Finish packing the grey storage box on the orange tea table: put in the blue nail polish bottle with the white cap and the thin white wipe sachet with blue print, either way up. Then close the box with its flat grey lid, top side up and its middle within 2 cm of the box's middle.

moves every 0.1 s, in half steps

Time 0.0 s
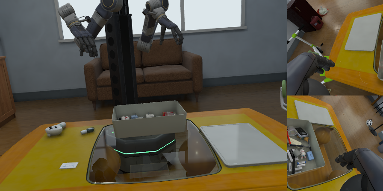C514 R433518544500600500574500432096t515488623i521606624m504606625r487607622l472604602e410505625 L536514586500600500426500568096t515512623i521394624m504394625r487393622l472396602e502517656

R501498501 L501500501
Rm500498500
Ri498500500m500481499r500489501l500498501
R500500503i496500500m500456485r500458494l502476507
Ri495500500m502445462r502437467l506446496
Rm502460457r503450448l507440468
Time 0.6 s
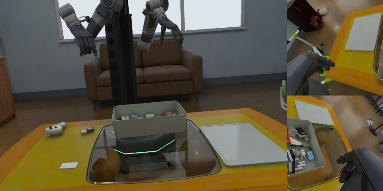C514 R433518544500600500574500432075t515488623i517605624m505552599r489549602l476561605e410505625 L536514586500600500426500568096t515512623i521394624m504394625r487393622l472396602e502517656

Ri498500500m502483470l505463455
Rl501489465
Rm500499494l500500486
Rt500501500i500499500m500500495r500501495l500501494
R497510497t500509501i500491501
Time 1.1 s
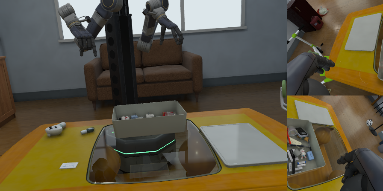C514 R433519544500600500574500432070t515489623i515604624m506543575r490540568l478539561e410505625 L536514586500600500426500568096t515512623i521394624m504394625r487393622l472396602e502517656

R496530490500502500500t500514501i500488501
R491556483500506500500t500514499i500485495
R486576475499508501500t500512493i500486489
R484588470499508501500t500513485i500486483
R483594469500508500500t501510485i500495491
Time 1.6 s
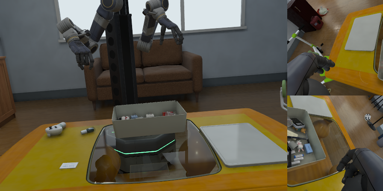C514 R430538537500600500570500428034t516512614i516579611m506543574r490540566l479539560e416510625 L536514586500600500426500568096t515512623i521394624m504394625r487393622l472396602e502517656

R483598469500508500500t500504491i500497494
R484600468499508501500t499503498i500499500
R483598466499508501500t500510499i501490498m500500498r500500498l500500498
R481596468499508501500t500504499i500497499m500500499r500500499l500500499
R481598468499508501500t501511496i502489495m500500498r500500498l500500498
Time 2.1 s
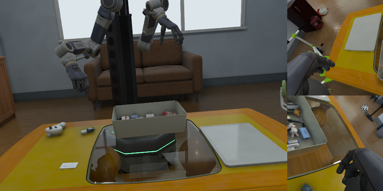C514 R425566527500600501564500423022t516521608i517573608m506543573r490540565l478539559e422516621 L536514586500600500426500568096t515512623i521394624m504394625r487393622l472396602e502517656

R481598468499510501500t500496499i499505500m500500501r500500501l501500501e517516466
R486592469499510501500
R486582472497508500500
R486564477497506500500t500497500i500502500
R490544485499504501500
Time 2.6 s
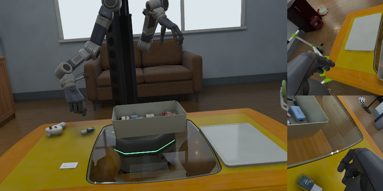C514 R421589520501600501558500419028t516517607i516577608m506543574r490540566l479539559e423518611 L536514586500600500426500568096t515512623i521394624m504394625r487393622l472396602e502517657

R494522492 L500498503
R497506497
R500498500
hold
R501498501
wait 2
R501496501
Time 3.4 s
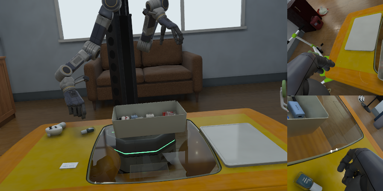C514 R420591519500600500558500418028t516517607i516577608m506543574r490540566l479539559e423518609 L536514586500600500426500568096t515512623i521394624m504394625r487393622l472396602e502517656

hold
hold
R501500504
R507512507
R514526511
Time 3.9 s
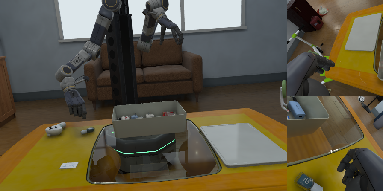C514 R421592519500600500558500418028t516517607i516577608m506543574r490540566l479539559e424518609 L536514586500600500426500568096t515512623i521394624m504394625r487393622l472396602e502517656

R521542515
R524550518
R520550517
R514546511
R510540507
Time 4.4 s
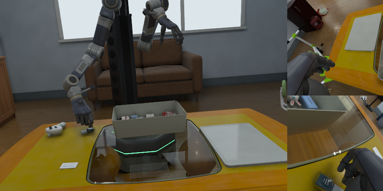C514 R426606523500600500558500418028t516517607i516577608m506543574r490540566l479539559e428521608 L536514586500600500426500568096t515512623i521394624m504394625r487393622l472396602e502517656

R506536506
R501532504
R500524503
R501512501
hold
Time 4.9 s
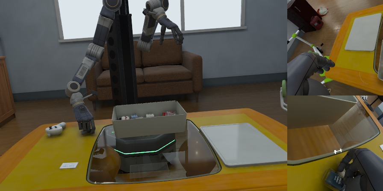C514 R427613523500600500558500418028t516517607i516577608m506543572r490540566l479539559e429521605 L536514586500600500426500568096t515512623i521394624m504394625r487393622l472396602e502517656

R500506503500500500500t501505500i501495500
hold
R499504504t501505500i501495500
Ri500495500
Ri500495500
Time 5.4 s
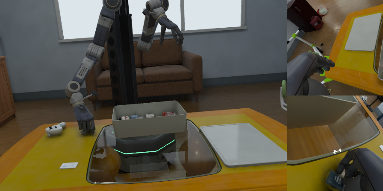C514 R427613523500600499558499419019t517522607i517570608m506543572r490540566l479539559e429521605 L536514586500600500426500568096t515512623i521394624m504394625r487393622l472396602e502517656

Rt500501500i500495500
Rt500503500i500495500
Rt500504500i500495500
Rt500504500i500499500
Ri500501500
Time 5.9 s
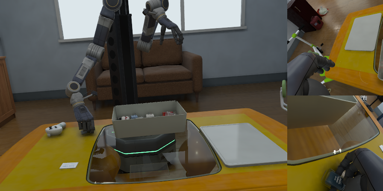C514 R427613523500600499558499419013t517526607i517565608m506543572r490540566l479539559e429521605 L536514586500600500426500568096t515512623i521394624m504394625r487393622l472396602e502517656

Rt500501498i500496498r500500499
Rt500504498i501493497m500500499r500500497l500500498
Rt501506497i502491496m500500497
Rr500500497l501500497
Rt501507498i502491497m500500497r500500497
Ri501491497m500500497r500500497l501500497
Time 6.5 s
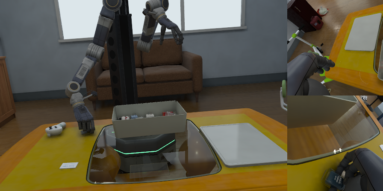C514 R427613523500600499558499418012t518527606i518565608m506544568r490540562l480539556e429521605 L536514586500600500426500568096t515512623i521394624m504394625r487393622l472396602e502517656

Rm500500497r500500497
hold
Rt500507497m500500497r500501497l500500498
R503492503
R506474503
R508450500500502500500m500501499r499501498l500501499
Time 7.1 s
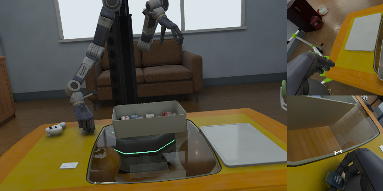C514 R428611524500600500558500418012t517527607i517565608m506544564r491540558l479539553e429521607 L536514586500600500426500568096t515512623i521394624m504394625r487393622l472396602e502517656

R511430503500504500500e517506539
R517416503500504500500e524508541
R524408501500506500500r500502499l500501499
R537412503500508500500
R554422502501512499500
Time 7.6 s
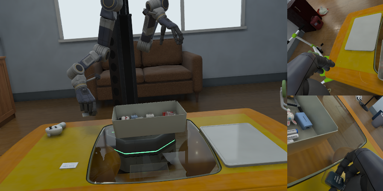C514 R434588524500600499553500415012t517527607i517565608m506545563r490542556l478541551e437524618 L536514586500600500426500568096t515512623i521394624m504394625r487393622l472396602e502517656

R571442502501516499500
R585464502500518500500e536504527
R592480501500522500500e509496528
R596494502500522500500
R595500503500520497500
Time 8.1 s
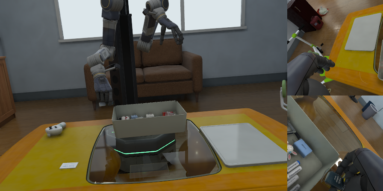C514 R457579524499600500537500407012t517527607i517565608m506545563r490543556l478541551e443524624 L536514586500600500426500568096t515512623i521394624m504394625r487393622l472396602e502517656

R585500502500518497500
R566500501500516500500
R547498501500512500500
R527498504
hold
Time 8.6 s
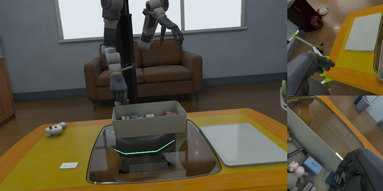C514 R473580524500600500525500403012t517527607i517565608m506545563r490543556l478541551e445525624 L536514586500600500426500568096t515512623i521394624m504394625r487393622l472396602e502517656

R501500501
hold
hold
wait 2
R499498504
hold
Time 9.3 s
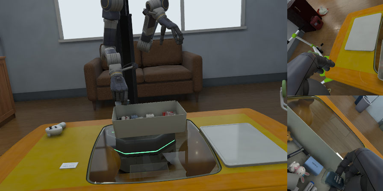C514 R473580524500600500525500403012t517527607i517565608m506545563r490543556l478541551e445525624 L536514586500600500426500568096t515512623i521394624m504394625r487393622l472396602e502517656

hold
hold
R500518503
R500542503
R500560500
R500570500
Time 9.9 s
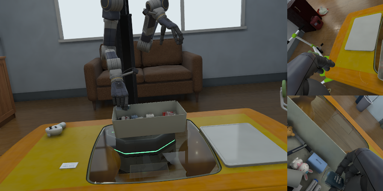C514 R473588524500600500525500403012t517527607i517565608m506545563r490543556l478541551e446525623 L536514586500600500426500568096t515512623i521394624m504394625r487393622l472396602e502517656

R500566500
R501556501
R501546501
R499542501
R499536501
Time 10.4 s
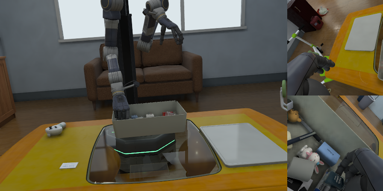C514 R473604524500600500525500403012t517527607i517565608m506545563r490543556l478541551e449526620 L536514586500600500426500568096t515512623i521394624m504394625r487393622l472396602e502517656

R500528503t500505498i501492497
R501514501t500502499i501497499
Rt500499500i500501500
Rt500498500i500502500
Rt499496501i499504500
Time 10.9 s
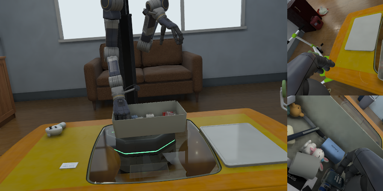C514 R473608524500600500525500403014t517526607i517566608m506545563r490543556l478541551e450527619 L536514586500600500426500568096t515512623i521394624m504394625r487393622l472396602e502517656

Rt499495501i499504500
Rt499492500i499507499m500499505r500500503l500500503
R499498501t500495499m500498507r500499504l500499503
Rt500499499m500499507r500498507l501498506
Rm500500506r500499504
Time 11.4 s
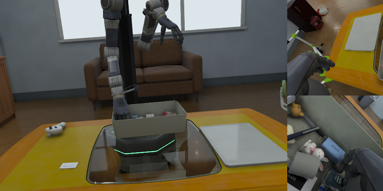C514 R473608524500600500525500403025t516519607i516574608m506543569r490541560l478540555e450527619 L536514586500600500426500568096t515512623i521394624m504394625r487393622l472396602e502517656

R500500503i500499500m500501505r500501503l500499504
Ri500499500r500500502l500500502
Rm500501504l500500502
Rm500501504
Rm500501504r500499501
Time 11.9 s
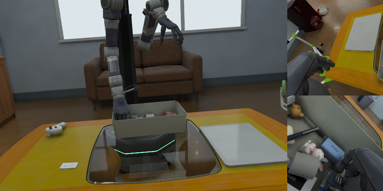C514 R473608524500600499525499403023t516520607i516573608m506544574r490541564l479539559e450527619 L536514586500600500426500568096t515512623i521394624m504394625r487393622l472396602e502517656

Rr500499501
Rr500499501
Rm500500503r500500501
R500500503
R500482503
R500460503
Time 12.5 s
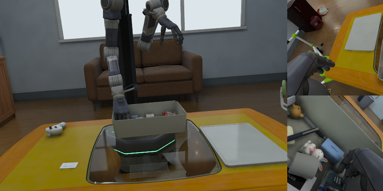C514 R473606524500600500525500403023t516520607i516573608m506544577r490540566l479539560e450526619 L536514586500600500426500568096t515512623i521394624m504394625r487393622l472396602e502517656

R500436500m500500499
R499420501m500500497
R500414500500502500500
R496414496t500497500i500504500
R486418480500502500500t499495500i499505500
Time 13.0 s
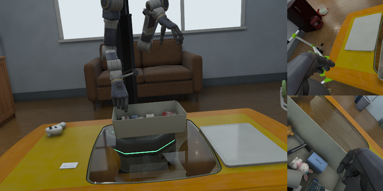C514 R473585523500600500524500403024t516519607i516574608m506544574r490540566l479539560e446525623 L536514586500600500426500568096t515512623i521394624m504394625r487393622l472396602e502517656

R473426462500504500500
R461438442500506500500
R451448430500508500500t500499500
R447452426500508500500
R446454424500508500500
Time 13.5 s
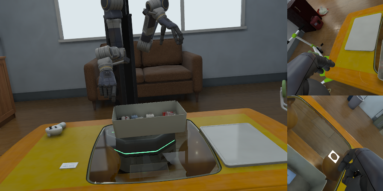C514 R461569507500600500519500402030t516515607i516578608m506544574r490540566l479539560e464528608 L536514586500600500426500568096t515512623i521394624m504394625r487393622l472396602e502517656

R446454424500508500500
R447454423499508501500
R447454423499508501500
R447452423499508501500
R446452424499510501500
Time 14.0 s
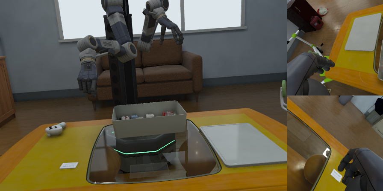C514 R446557485501600500511500401030t516515607i516578608m506544574r490540566l479539560e477521576 L536514586500600500426500568096t515512623i521394624m504394625r487393622l472396602e502517656

R446452424499510501500
R447452423499508501500e482442410
R447452423499508501500
R448452424499510501500
R448454427500508500500
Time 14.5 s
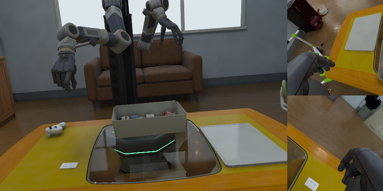C514 R431544463500600500502500400030t516515607i516578608m506544574r490540566l479539560e470504551 L536514586500600500426500568096t515512623i521394624m504394625r487393622l472396602e502517657

R451456433497508500500
R457462441497508500500
R470472456
R481480473499502501500
R493488487
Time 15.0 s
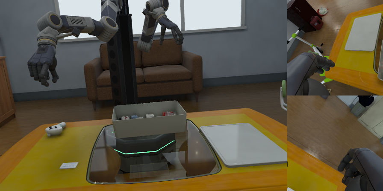C514 R421535448500600500498500400030t516515607i516578608m506544574r490540566l479539560e458490540 L536514586500600500426500568096t515512623i521394624m504394625r487393622l472396602e502517657

hold
R500498503
hold
hold
R500502503e501502499 L499504501e499506499
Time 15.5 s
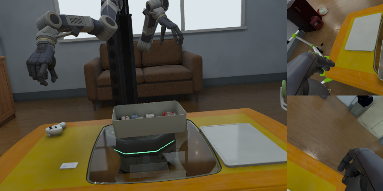C514 R420535447500600500497500400030t516515607i516578608m506544574r490540566l479539560e458489540 L536514586500600500426500568096t515512623i521394624m504394625r487393622l472396602e502517657

R500512503e501512499 L500514503e499514499
R500522503e499522499 L500524503e499524499
R501530501e499532499 L500532503e499534499
R501538501e497540500 L499540501e500540500
R500546503e497542500 L500548503e504544504
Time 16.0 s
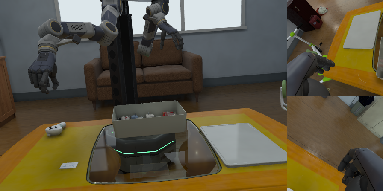C514 R421543447500600500497500400030t516515607i516578608m506544574r490540566l479539560e458497540 L536522586500600500426500568096t515512623i521394624m504394625r487393622l472396602e502525657

R499548504e497542500 L500550503e504544507
R500542503e497540500 L500542503e501542501
R500536503e499538499 L500538503e499538499
R500536503e499538499 L500538503e499538499
R501538501e497538500 L499538501e500540500
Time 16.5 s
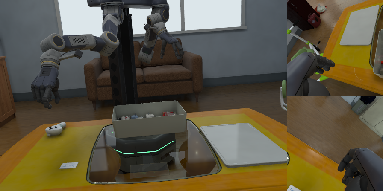C514 R420556447500600500497500400030t516515607i516578608m506544574r490540566l479539560e458508540 L536534586500600500426500568096t515512623i521394624m504394625r487393622l472396602e503537658

R501536501e497538500 L500538503e500538497
R500536503e499538499 L500538503e499538499
R500536503e499538499 L500536503e499538499
R500534503e499538499 L500536503e497538497
R500536503e499540499 L500538503e497540497
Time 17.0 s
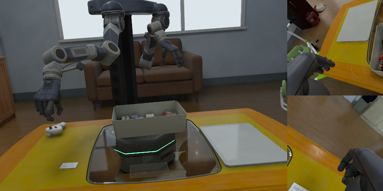C514 R421567447500600500497500400030t516515607i516578608m506544574r490540566l479539560e458519540 L536545586500600500426500568096t515512623i521394624m504394625r487393622l472396602e503548658

R500538503e499540499 L499540501e500540497
R500538503e497540500 L500540500e501540499
R499536501e497538500 L501538501e500538500
R499536501e499536499 L500536503e499538499
R500536503e499538499 L500538503e499540499
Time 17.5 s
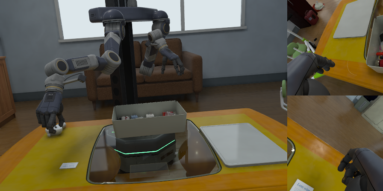C514 R420578447500600500497500400030t516515607i516578608m506544574r490540566l479539560e458531540 L536557586500600500426500568096t515512623i521394624m504394625r487393622l472396602e503559658

R501538501e497540500 L500540503e500540500
R501536501e497540500 L499538501e499538499
R500536503e499538499 L499538501e499538499
R500534503e500538500 L500536503e499538496
R500528503e500536497 L501528501e494534492
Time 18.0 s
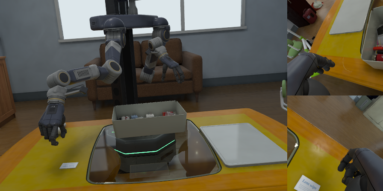C514 R421589447500600500497500400030t516515607i516578608m506544574r490540566l479539560e458542540 L536568586500600500426500568096t515512623i521394624m504394625r487393622l472396602e503570658

R500516503e500526497 L501518501e494524492
R499506501e499512499 L499508501e499512496
hold
hold
hold
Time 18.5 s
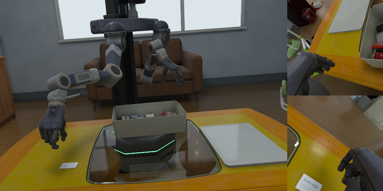C514 R420591447500600500497500400030t516515607i516578608m506544574r490540566l479539560e458545540 L536570586500600500426500568096t515512623i521394624m504394625r487393622l472396602e502573656

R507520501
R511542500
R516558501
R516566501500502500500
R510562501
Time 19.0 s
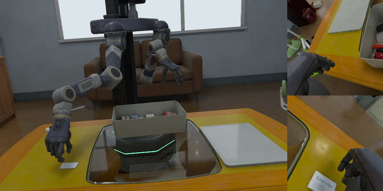C514 R424605447500600500497500400030t516515607i516578608m506544574r490540566l479539560e458549541 L536570586500600500426500568096t515512623i521394624m504394625r487393622l472396602e502573656

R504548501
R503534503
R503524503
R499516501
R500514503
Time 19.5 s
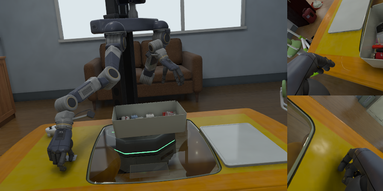C514 R424612447500600500496500400030t516516607i516578608m506544574r490540566l479539560e455549542 L536570586500600500426500568096t515512623i521394624m504394625r487393622l472396602e502573656

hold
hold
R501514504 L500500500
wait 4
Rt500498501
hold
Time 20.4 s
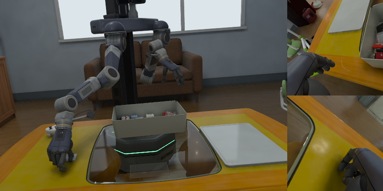C514 R424613447500600500496500400030t516516607i516578608m506544574r490540566l479539560e454549542 L536570586500600500426500568096t515512623i521394624m504394625r487393622l472396602e502573656

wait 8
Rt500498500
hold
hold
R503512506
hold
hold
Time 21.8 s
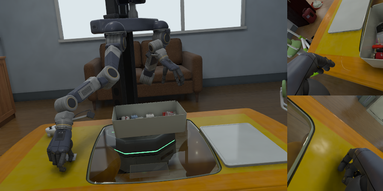C514 R424613446500600500496500400031t516515607i516578608m506544574r490540566l479539560e454549542 L536570586500600500426500568096t515512623i521394624m504394625r487393622l472396602e502573656

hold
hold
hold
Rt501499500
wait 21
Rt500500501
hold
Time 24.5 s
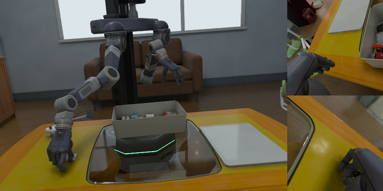C514 R424613447500600500496500400030t516516607i516578608m506544574r490540566l479539560e454549542 L536570586500600500426500568096t515512623i521394624m504394625r487393622l472396602e502573656

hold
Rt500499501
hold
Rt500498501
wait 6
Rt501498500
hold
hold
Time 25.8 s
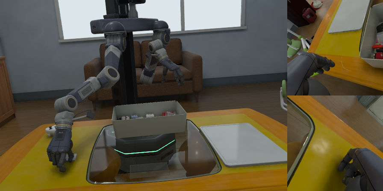C514 R424613446500600500496500400030t516516607i516578608m506544574r490540566l479539560e454549542 L536570586500600500426500568096t515512623i521394624m504394625r487393622l472396602e502573656

hold
Rt500498501
hold
R503508506
R501492507499498499500
R499478513499496499500t500498500
R492470526499492499500
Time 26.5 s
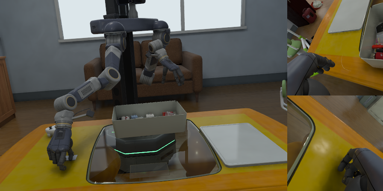C514 R424611448500600500498500400032t516514608i516578608m506544574r490540566l479539560e456550542 L536570585500600501426499568096t515512623i521394624m504394625r487393622l472396602e502573656

R486474543499486499500t500501499
R482488552500482500500
R482502550500482500500
R486516537500488500500
R493524521500494500500
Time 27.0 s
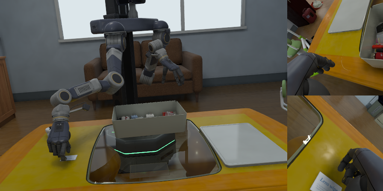C514 R420610459500600500512500401031t516515607i516578608m506544574r490540566l479539560e458557547 L536570586500600500426500568096t515512623i521394624m504394625r487393622l472396602e502573656

R497524509
R500518503
R500514503
R500518503
R501518501501498499500
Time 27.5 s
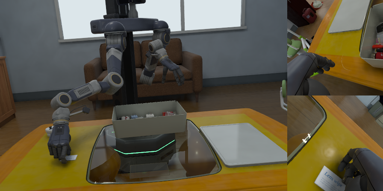C514 R419613460500600499512499401030t516516607i516578607m506544574r490540566l479539560e457558548 L536570586500600500426500568096t515512623i521394624m504394625r487393622l472396602e502573656

hold
Rt499500500
hold
Rt498500500
hold
R501516501t499505500i500495501
Ri501495500
Rt500505499
